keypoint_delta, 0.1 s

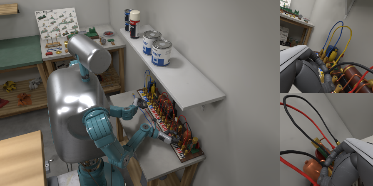R 278 1069 846, 89 19 41, 41 3 -91, 0, tips 18 35 106, 19 55 108, 7 45 63. L 78 1014 1077, 84 42 35, 38 0 -93, 0, tips 18 -36 106, 18 -56 108, 7 -45 64. Base. Camera 1131, 2 65 76, 100 -3 0

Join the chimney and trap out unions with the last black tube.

R498517501500503497496503505t500508497i501494496m500500499 L501500500500501501500501501t501496499i501503498m500500500 B500500500
